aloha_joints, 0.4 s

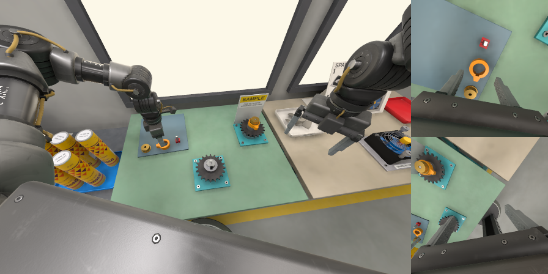R joints 139 29 -128 128 -56 28 -152, 420 -221 1106, 0 0 -100, -42 -91 0, 110. L joints 102 42 -122 114 -65 -1 -79, 467 307 897, 0 0 -100, -85 -52 0, 70. Torso joints 748. Camera 122 16 1436, 59 13 -80, 22 -98 0
[1.787, 0.731, -2.125, 1.988, -1.135, -0.012, -1.384, 0.64, 2.435, 0.503, -2.225, 2.229, -0.981, 0.483, -2.654, 1.00, 0.748]

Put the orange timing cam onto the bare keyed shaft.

[1.767, 0.727, -2.128, 1.976, -1.124, -0.027, -1.391, 0.64, 2.434, 0.502, -2.226, 2.228, -0.981, 0.483, -2.655, 1.00, 0.748]
